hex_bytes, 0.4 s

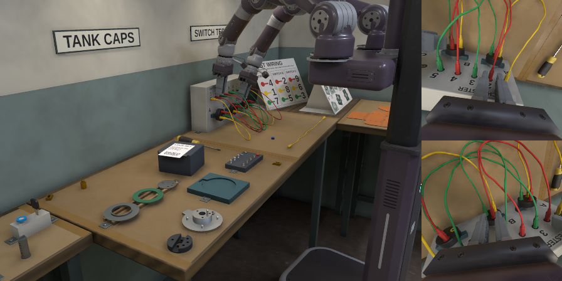R 139 343 1613, -34 92 -19, -53 -36 -77, 18. L 37 290 1516, -14 99 8, -49 0 -87, 18. Base. Camera 468, -1 32 95, 100 2 0

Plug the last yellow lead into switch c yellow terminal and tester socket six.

8D5717519A1A70FAA8CE091D8407707747EA4F3CE0800800800
